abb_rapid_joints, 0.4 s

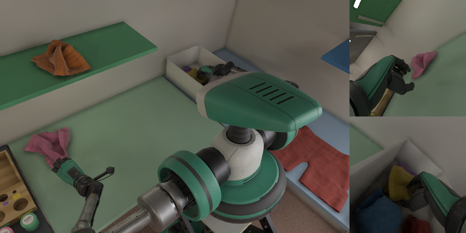R joints 52 73 -52 83 70 -32 12, 611 -470 50, 21 1 -98, 98 -1 21, 22, tips 15 22 124, 15 74 125, 6 43 74, -10 40 66, -21 39 60. L joints 26 92 -57 120 -38 -46 128, 511 406 58, 63 10 -77, -75 -15 -64, 34, tips 14 -23 124, 21 -71 125, 4 -72 125, -13 -72 122, -28 -74 109. Torso joints 212. Base. Camera -160 515 1015, 48 -50 -72, -65 -76 9
T_ROB_R: MoveAbsJ [52.2,72.7,-52.3,82.6,69.7,-31.9,12.2], vmax, fine, tool0;
T_ROB_R: g_MoveTo 22.2;
T_ROB_R: Set_thumb [14.7,21.6,124.5];
T_ROB_R: Set_index [14.6,74.4,125.3];
T_ROB_R: Set_middle [6.2,43.2,74.1];
T_ROB_R: Set_ring [-9.7,39.9,65.8];
T_ROB_R: Set_little [-20.9,39.5,59.6];
T_ROB_L: MoveAbsJ [26.0,92.3,-56.8,119.9,-37.8,-46.3,127.9], vmax, fine, tool0;
T_ROB_L: g_MoveTo 33.6;
T_ROB_L: Set_thumb [14.4,-22.7,124.2];
T_ROB_L: Set_index [21.2,-71.0,125.5];
T_ROB_L: Set_middle [3.8,-71.6,125.4];
T_ROB_L: Set_ring [-13.0,-72.0,121.5];
T_ROB_L: Set_little [-27.6,-73.9,109.4];
Set_torso [211.9];
Set_base [0.0,0.0,0.0];

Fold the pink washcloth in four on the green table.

T_ROB_R: MoveAbsJ [53.6,75.0,-50.8,85.4,70.7,-35.3,12.7], vmax, fine, tool0;
T_ROB_R: g_MoveTo 27.1;
T_ROB_R: Set_thumb [14.7,17.6,124.5];
T_ROB_R: Set_index [14.6,76.4,125.3];
T_ROB_R: Set_middle [6.1,43.1,73.6];
T_ROB_R: Set_ring [-9.8,40.1,65.7];
T_ROB_R: Set_little [-20.7,39.5,59.8];
T_ROB_L: g_MoveTo 33.4;
T_ROB_L: Set_thumb [14.6,-23.3,124.3];
T_ROB_L: Set_index [21.2,-71.0,125.4];
T_ROB_L: Set_middle [3.9,-71.6,125.3];
T_ROB_L: Set_little [-27.6,-73.2,109.4];
Set_base [-0.1,0.0,0.0];
